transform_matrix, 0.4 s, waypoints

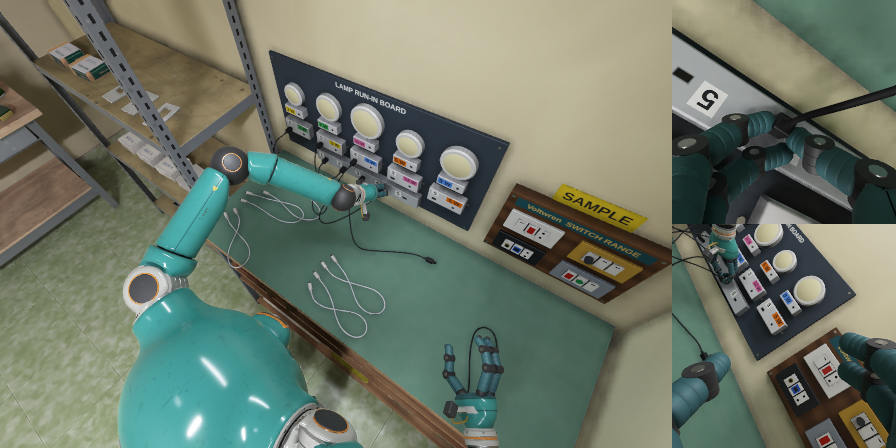R 380 -367 259, 80 60 7, 27 -46 85, 79, tips 0 -48 146, 12 47 147, -12 48 147. L 711 75 149, 77 1 -64, -35 85 -40, 0, tips 0 10 144, 12 -14 147, -12 0 142. Base. Camera 104 -300 1024, 40 38 -83, 61 -79 -7
right matrix: -0.539 0.265 0.799 0.380 0.660 -0.456 0.597 -0.367 0.522 0.850 0.071 0.259; gripper: 0.079; thumb: 0.000 -0.048 0.146; index: 0.012 0.047 0.147; middle: -0.012 0.048 0.147
left matrix: -0.540 -0.348 0.766 0.711 -0.531 0.847 0.011 0.075 -0.653 -0.401 -0.642 0.149; gripper: 0.000; thumb: 0.000 0.010 0.144; index: 0.012 -0.014 0.147; middle: -0.012 0.000 0.142
base: 0.000 0.000 0.000

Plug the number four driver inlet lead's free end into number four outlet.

right matrix: -0.539 0.265 0.799 0.381 0.661 -0.455 0.597 -0.367 0.522 0.850 0.070 0.259; gripper: 0.080; index: 0.012 0.048 0.147; middle: -0.012 0.047 0.146
left matrix: -0.538 -0.349 0.767 0.716 -0.532 0.847 0.012 0.076 -0.654 -0.401 -0.641 0.149; thumb: 0.000 -0.006 0.137; index: 0.012 0.009 0.136; middle: -0.012 0.004 0.140
